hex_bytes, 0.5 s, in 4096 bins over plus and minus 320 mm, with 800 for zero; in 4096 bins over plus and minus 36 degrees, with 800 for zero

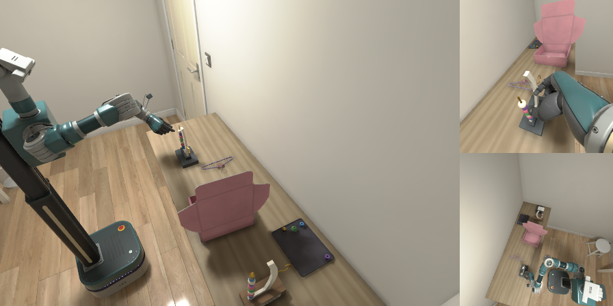R -359 781 1147, 63 70 33, 47 -1 -88, 15, tips 15 25 124, 16 68 126, 6 43 74, -10 40 64, -22 39 58. Base. Camera 1000, -2 65 76, 100 4 0

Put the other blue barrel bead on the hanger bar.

A058A465D800800800D8E80080080080080080080080180780180080F801803807800800800
